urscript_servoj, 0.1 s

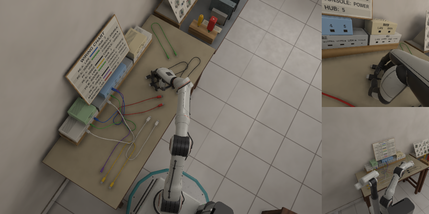R joints 66 39 76 40 55 -64, 523 -581 9, 33 30 -89, 76 -64 6, 5, tips 25 47 154, 27 82 156, 9 64 90, -14 60 80, -31 59 73. Torso joints 375. Base. Camera 135 172 1973, 13 -31 -94, -85 -52 6
servoj([1.1469, 0.6828, 1.3244, 0.6919, 0.9659, -1.1249])
rq_move(246)
set_thumb([0.025, 0.047, 0.154])
set_index([0.027, 0.082, 0.156])
set_middle([0.009, 0.064, 0.090])
set_ring([-0.014, 0.060, 0.080])
set_little([-0.031, 0.059, 0.073])
set_torso([0.375])
set_base([0.000, 0.000, 0.0000])

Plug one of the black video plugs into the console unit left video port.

servoj([1.0958, 0.5432, 1.4523, 0.6534, 0.8269, -0.9815])
rq_move(255)
set_thumb([0.026, 0.058, 0.149])
set_index([0.028, 0.072, 0.151])
set_middle([0.009, 0.064, 0.089])
set_ring([-0.014, 0.061, 0.079])
